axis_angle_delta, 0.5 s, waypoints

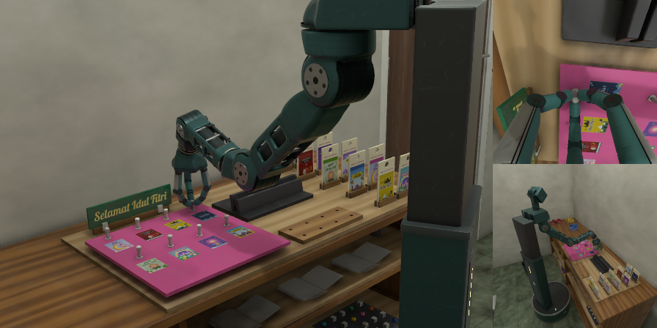R 576 -291 67, 1 0 -100, -64 77 -1, 9, tips 0 -12 151, 11 7 151, -11 7 151. Base. Camera -239 1091 676, 40 -86 -30, -91 -41 -4

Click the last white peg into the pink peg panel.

position: 0.8 1.8 3.2; gripper: 2.7; thumb: 0.0 -1.0 0.1; index: 0.8 0.4 0.1; middle: -0.8 0.4 0.1
base: 0.0 0.0 0.0
